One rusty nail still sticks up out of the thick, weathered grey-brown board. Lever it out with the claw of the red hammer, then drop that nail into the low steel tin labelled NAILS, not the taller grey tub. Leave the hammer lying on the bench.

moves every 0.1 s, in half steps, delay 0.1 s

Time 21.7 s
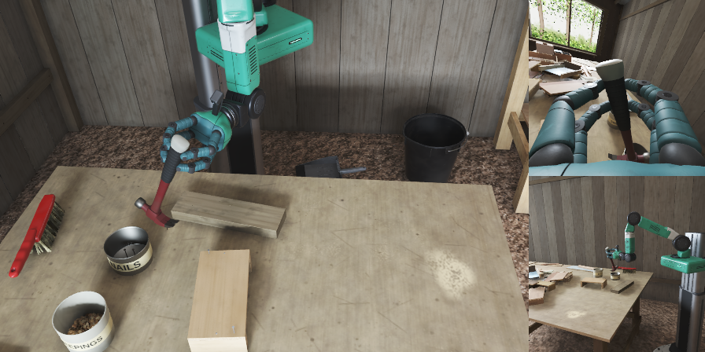C539 R442651448450495413418469549022t518479647i518517645m482522647r482486645e473579510

R407514514516464517500i501469483m501464483r501529484
R419514522514464515500i501468483m502464483r501529484
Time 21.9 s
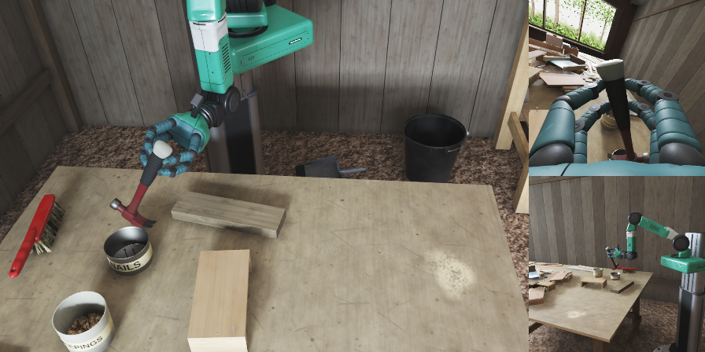C539 R433652447460498409417460538022t518479647i518517645m482522647r482486645e460578512

R438514524509468512500t499526489i502468483m502464483r502530484
R460512521506474509500i502468483m502465483r502530484
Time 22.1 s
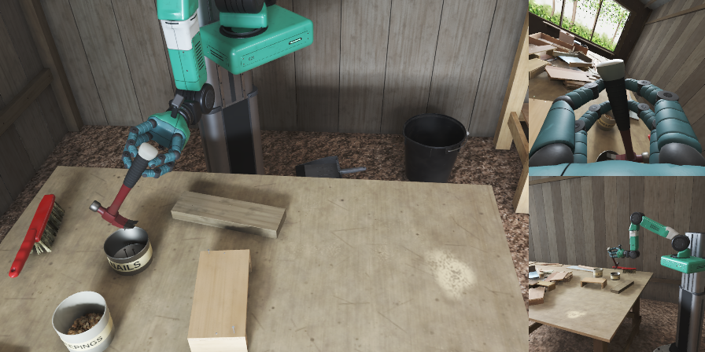C539 R424654449473501404415453524022t518479647i518517645m482521647r482485645e441578517

R481508514503482505500i502468482m502465483r502530483
R494504510501488504500i502468482m502465483r502530483
